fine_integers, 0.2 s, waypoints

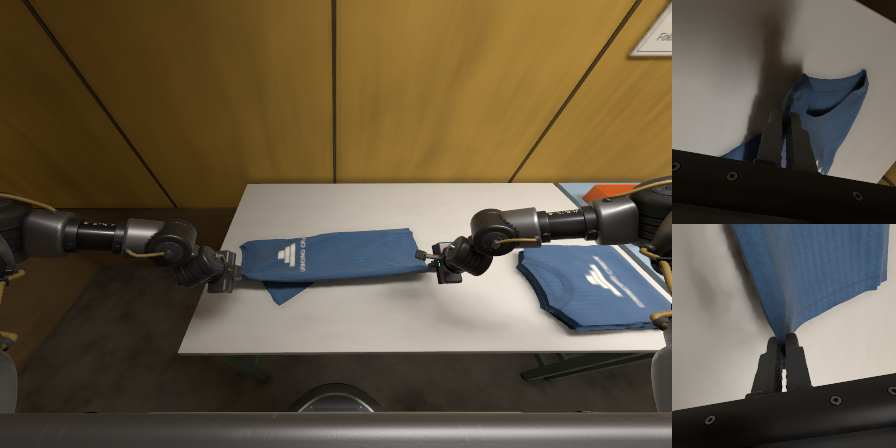R 505 -310 879, 40 -1 -92, 92 4 40, 6. L 482 312 872, 40 -1 -92, 92 4 40, 6. Base. Head 0 48. Camera 129 1 1507, 67 0 -74, 0 -100 0
50513,-31009,87862,19495,20281,3954,607,48155,31168,87160,19533,20267,3972,640,0,0,0,-9,8388

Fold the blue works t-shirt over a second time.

48507,-31009,85939,19526,20099,4183,719,46453,31175,85538,19493,20140,4081,716,0,0,2,-18,8395
